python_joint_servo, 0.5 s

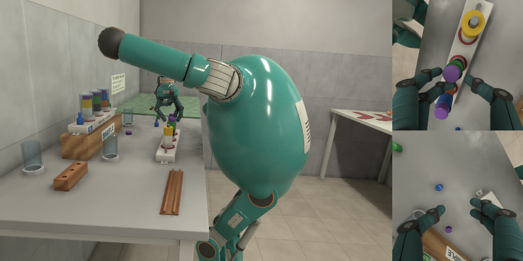R joints 102 55 -64 102 -85 97 79, 482 -120 151, 0 0 -100, -99 17 0, 46, tips 0 -32 145, 12 31 147, -12 31 146. L joints 117 56 -84 128 -73 79 137, 324 75 126, -11 1 -99, 73 68 -7, 27, tips 0 20 143, 12 -37 147, -12 -10 142. Torso joints 434. Base. Camera -241 977 386, 41 -87 -28, -89 -45 7
right.servo_j([1.775, 0.967, -1.119, 1.780, -1.477, 1.696, 1.384])
right.gripper.move(0.046)
right.move_thumb(0.000, -0.032, 0.145)
right.move_index(0.012, 0.031, 0.147)
right.move_middle(-0.012, 0.031, 0.146)
left.servo_j([2.041, 0.975, -1.461, 2.228, -1.270, 1.377, 2.394])
left.gripper.move(0.027)
left.move_thumb(0.000, 0.020, 0.143)
left.move_index(0.012, -0.037, 0.147)
left.move_middle(-0.012, -0.010, 0.142)
torso.move(0.434)
base.move(0.000, 0.000, 0.000)

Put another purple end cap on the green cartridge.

right.move_thumb(0.000, -0.032, 0.146)
left.gripper.move(0.051)
left.move_thumb(0.000, 0.033, 0.145)
left.move_index(0.012, -0.033, 0.147)
left.move_middle(-0.012, -0.035, 0.146)
